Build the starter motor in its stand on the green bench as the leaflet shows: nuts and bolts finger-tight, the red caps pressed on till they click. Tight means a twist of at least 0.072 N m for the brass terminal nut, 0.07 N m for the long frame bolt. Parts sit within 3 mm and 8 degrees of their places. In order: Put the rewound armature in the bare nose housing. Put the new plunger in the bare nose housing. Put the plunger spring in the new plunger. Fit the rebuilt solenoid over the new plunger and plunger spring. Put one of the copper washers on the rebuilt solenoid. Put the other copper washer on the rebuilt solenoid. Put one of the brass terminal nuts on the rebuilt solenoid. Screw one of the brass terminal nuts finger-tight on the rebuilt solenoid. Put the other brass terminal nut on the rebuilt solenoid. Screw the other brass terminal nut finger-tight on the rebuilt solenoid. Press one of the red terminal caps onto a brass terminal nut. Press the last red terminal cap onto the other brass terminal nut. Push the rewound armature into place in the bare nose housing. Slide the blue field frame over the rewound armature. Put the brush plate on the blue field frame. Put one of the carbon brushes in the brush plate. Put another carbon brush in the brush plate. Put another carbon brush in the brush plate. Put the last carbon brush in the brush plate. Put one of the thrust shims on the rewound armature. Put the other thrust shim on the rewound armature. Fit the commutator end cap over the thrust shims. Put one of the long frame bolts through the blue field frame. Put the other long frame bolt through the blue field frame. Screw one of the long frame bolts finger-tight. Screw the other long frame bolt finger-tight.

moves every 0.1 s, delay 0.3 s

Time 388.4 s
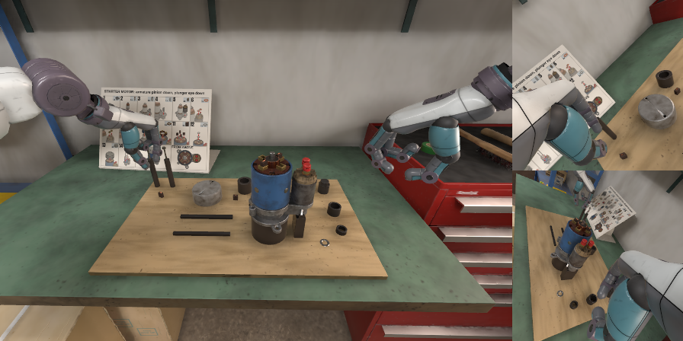C531 R564557340501600500428500570007t524539634i526578636m509554593e660511239 L425577386504600507460508409006t521461653i524423655m509446593e340528269

L501529500
L500529500e500507501
L500528500e500505501
L500524500
L500521500
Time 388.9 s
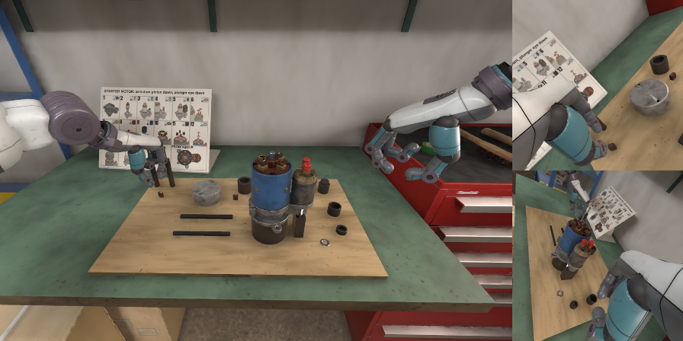C531 R564557340501600500428500570007t524539634i526578636m509554593e660511239 L425592386504600507460508409006t521461653i524423655m509446593e340532269

L500514500
L500510500
L500504500
hold
hold
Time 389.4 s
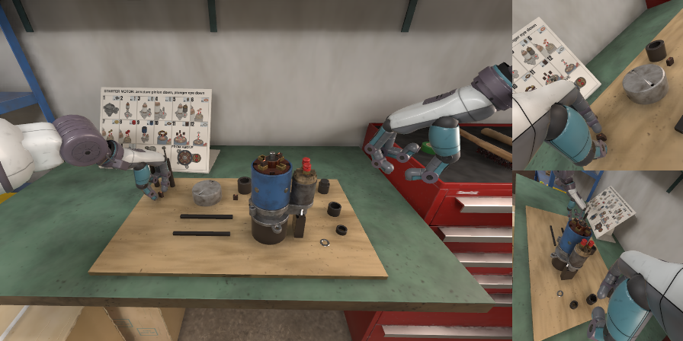C531 R564557340501600500428500570007t524539634i526578636m509554593e660511239 L426601386504600508460509409006t521461653i524423655m509446593e340535270

Lt500498500i500503500
Lt501494500i501506500
Li501506500
Lt501494500i501506500
Lt500493500i500506500
Li500506500
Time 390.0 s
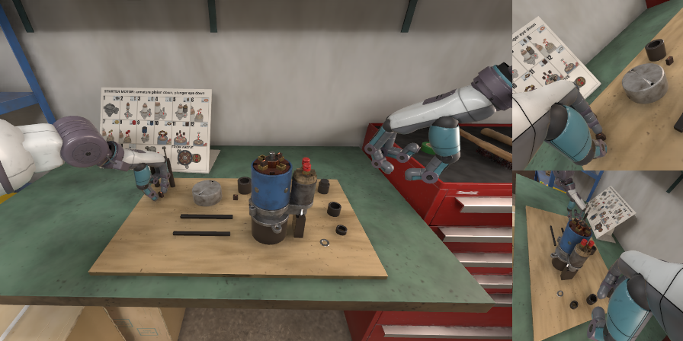C531 R564557340501600500428500570007t524539634i526578636m509554593e660511239 L425601386504600508460508409001t521459654i524428655m509446593e340535270

Lt500496499i500503499
Lt501494497i501507497m500500498
Lt501493497m500501496
Li501504498
Lm500500496
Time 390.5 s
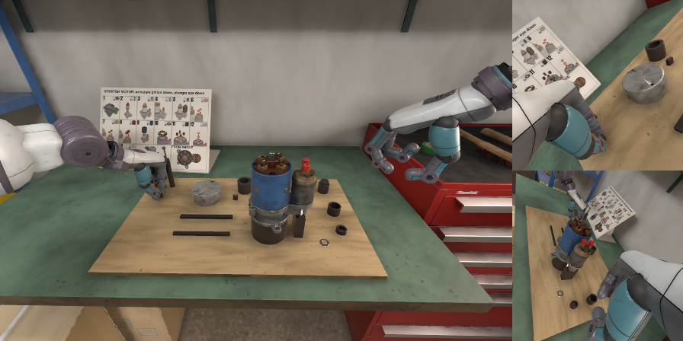C531 R564557340501600500428500570007t524539634i526578636m509554593e660511239 L426601386504600508460509409000t521457654i525433656m509446592e340535270

Lm500500496
hold
L500501500m500500497
L500495500
L502487499501500501500
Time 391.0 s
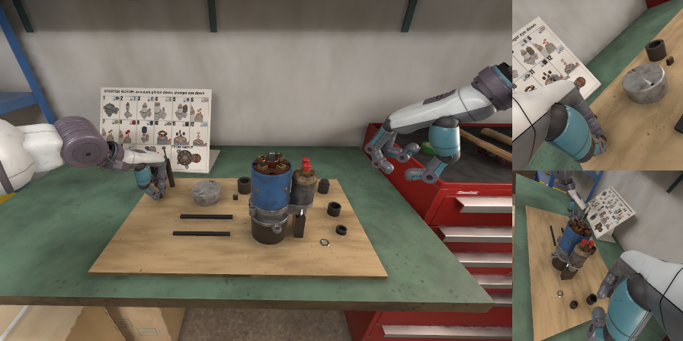C531 R564557340501600500428500570007t524539634i526578636m509554593e660511239 L426601386504600508460509409000t521457654i525434655m509446586e340535270

L510476496501501501500
L520470491500502500500e503488502
L531467486500503500500e505486506
L538468482500503500500e507484508
L542469480499503500500
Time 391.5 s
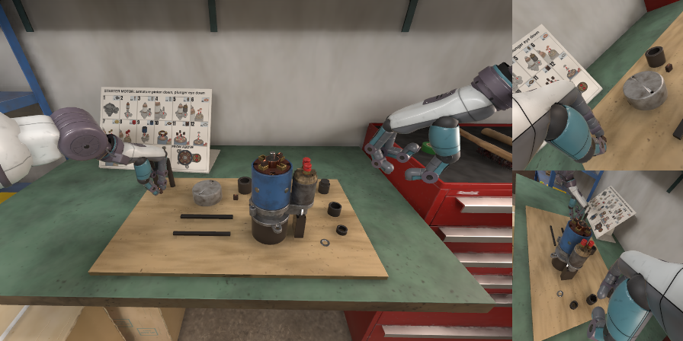C531 R564557340501600500428500570007t524539634i526578636m509554593e660511239 L430593384504600508459509409000t521458654i525435655m509446584e340533270

L542470480499504500500
L543469480499504500500
L542471480499504500500e512483514
L543470481499505500500t502492498i500502499m500499499e513482515
L543469481499505500500e514481515
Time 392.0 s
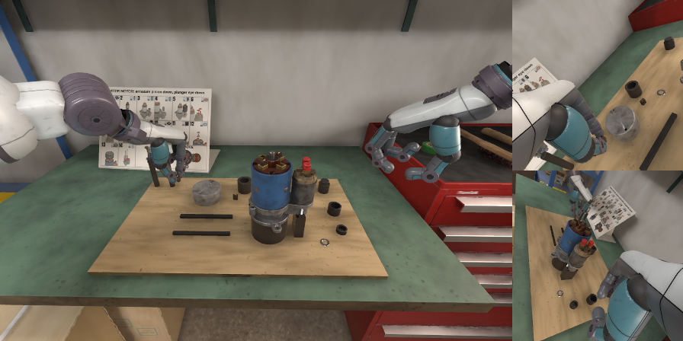C531 R564557339501600500428500570007t524539634i526578636m509554593e660511239 L450577374504600508454509412000t521458654i525435655m509446584e344525275

L543471480499505500500e516482516
L543470480500505499500e518481516
L542470480500505499500e520479516
L542469481500504500500e522478517
L543470481499504500500e523478517
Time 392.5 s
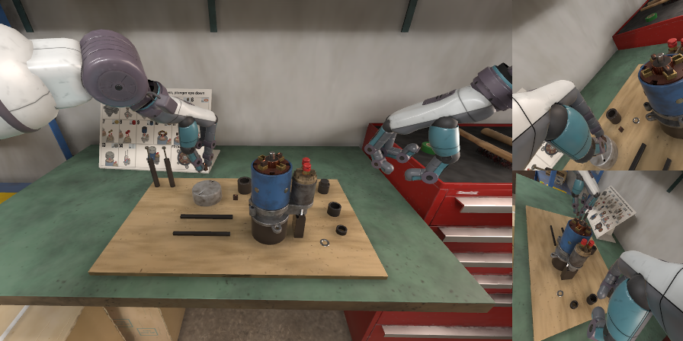C531 R564557340501600500428500570007t524539634i526578636m509554593e660511239 L471562364504600507446508416000t521458654i525435655m509445583e353516283

L543471480499504500500e525478517
L543471480499504500500e526477516
L543473480500504500500e528477516
L541480482500504499500e528481515
L537488484500503499500e525484513
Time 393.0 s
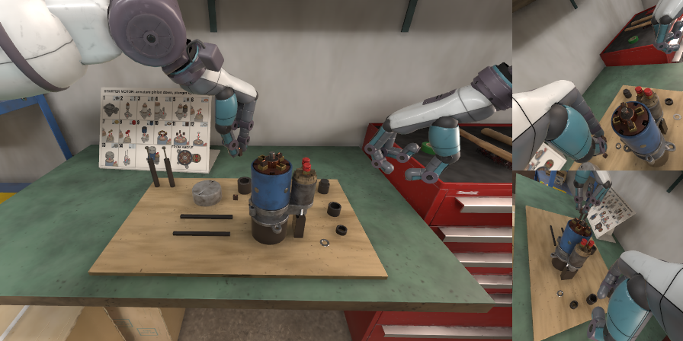C531 R564557340501600500428500570007t524539634i526578636m509554593e660511239 L493547354505600506441508420000t521458654i525435655m509445583e365504292

L526504489
L515516493500501500500
L505523497
L501520499
L500512500
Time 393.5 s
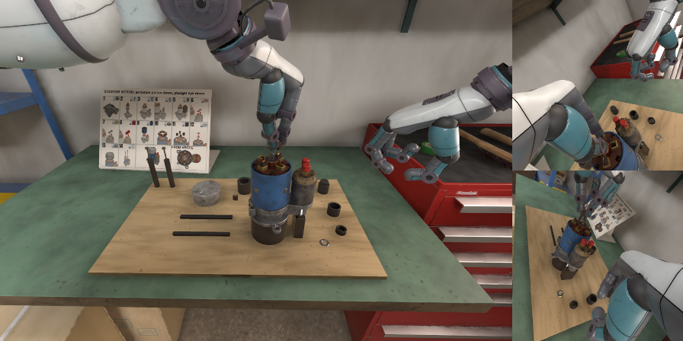C531 R564558340501600500428500570007t524539634i526578636m509554593e660511239 L509544347505600506437508423000t521458654i525435655m509445583e375499298

Lt503491498
hold
hold
L500500501500499501500
L501500502500498503500
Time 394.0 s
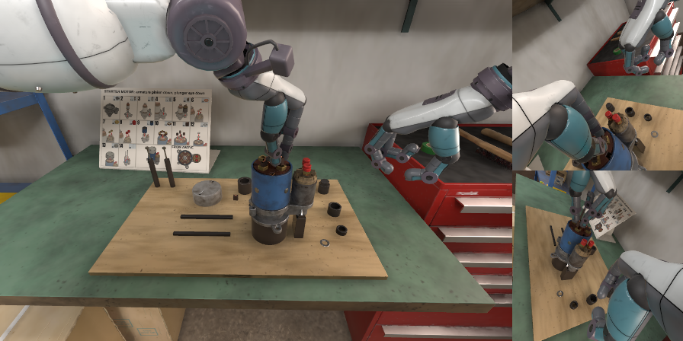C531 R564558340501600500428500570007t524539634i526578636m509554593e660511239 L509550346505600506437508423000t521458654i525435655m509445583e376501299

L503500502500498504500
L503500501501498504500
L503500501501498504500
L502500501501498504500
L500501501e508493501
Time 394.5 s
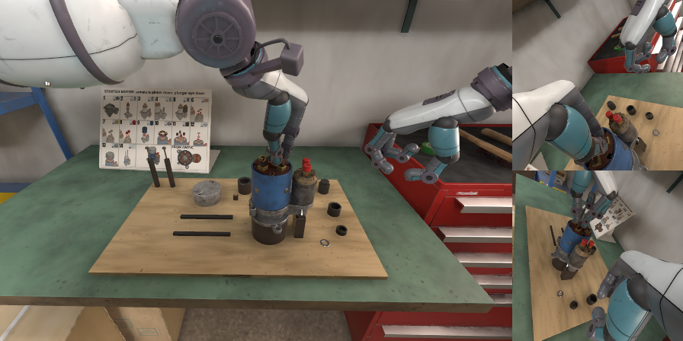C531 R564558340501600500428500570007t524539634i526578636m509554593e660511239 L510550347500600506439505421000t522458654i525435655m509445583e379499301

L499503502e502496499
hold
hold
hold
L500500500499499500500
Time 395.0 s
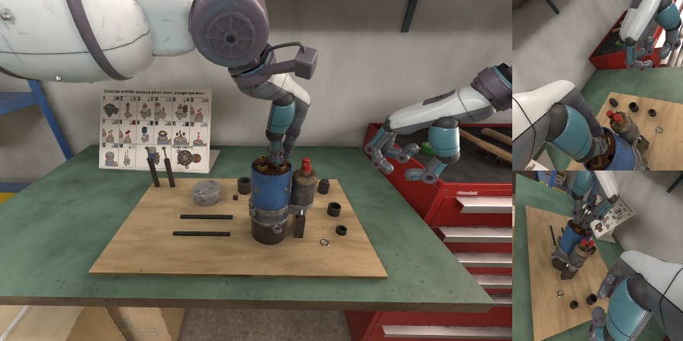C531 R564557340501600500428500570007t524539634i526578636m509554593e660511239 L510551348497600507440504420000t522458654i525435655m509445583e381497301

L500500501499498501500
L500501501
L500503500
hold
hold
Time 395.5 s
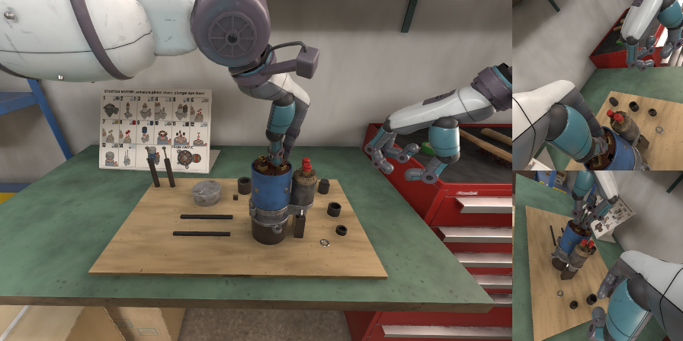C531 R564557340501600500428500570007t524539634i526578636m509554593e660511239 L510551348496600506441503419000t522458654i525435655m509445583e382496301

L499500499
hold
hold
L501501501
L501502501
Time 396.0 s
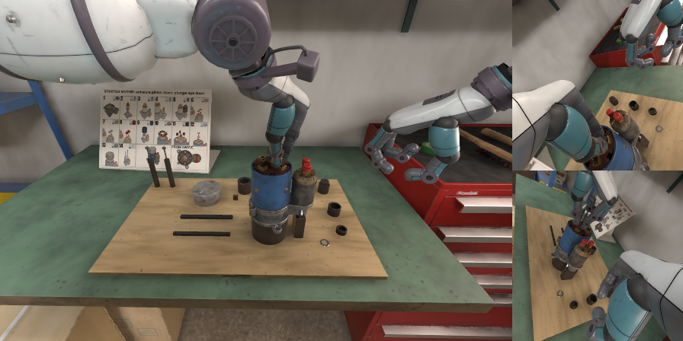C531 R564557340501600500428500570007t524539634i526578636m509554593e660511239 L509551348496600506441503419000t522458654i525435655m509445583e382496301

hold
L500502500
L500503500
hold
hold
hold
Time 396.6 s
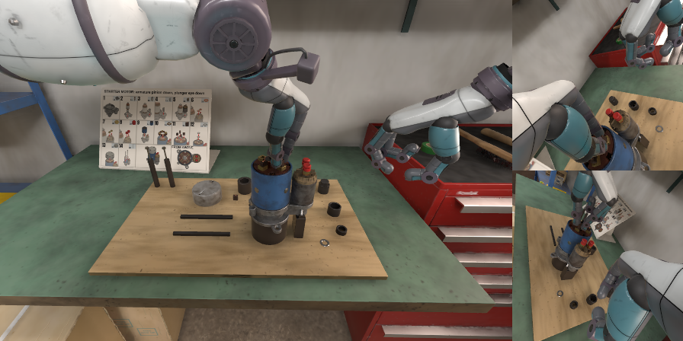C531 R564557340501600500428500570007t524539634i526578636m509554593e660511239 L510552348496600506441503419000t522458654i525435655m509445583e382497302

Lt502493498i500501499
Lt501498499i500501500
Lt500501500i500499500
hold
Li500498500
Lt501500500
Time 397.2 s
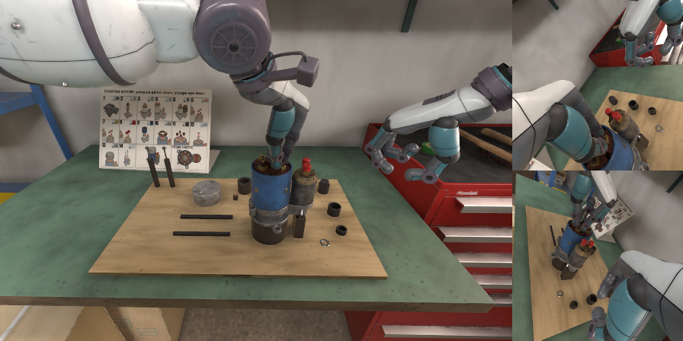C531 R564557340501600500428500570007t524539634i526578636m509554593e660511239 L510553348496600506441503419000t522459654i525434655m509445583e382497302

Lt501502500i499494502
Lt500505499i498488501m500500503
Lt500507499i497479501m500501506
Lt500503499i498487500m500500507
Lt500499500i500498499m500500506
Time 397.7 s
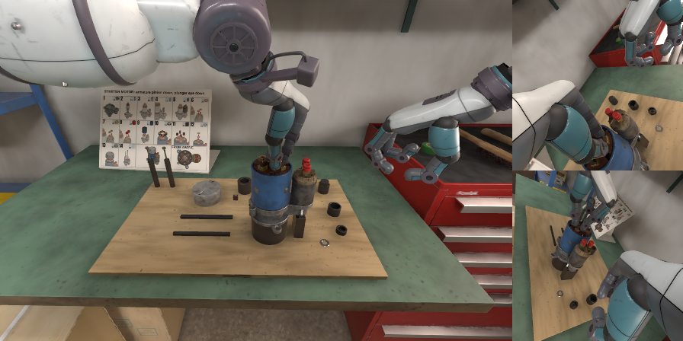C531 R564557340501600500428500570007t524539634i526578636m509554593e660511239 L510553348496600506441503419002t522462654i525434656m509445583e382497302

Lt500497500m500500503
L500499500t500496500m500500502
L500492500
L500484501t500497500i500501500
L498473502499498499500e499503501
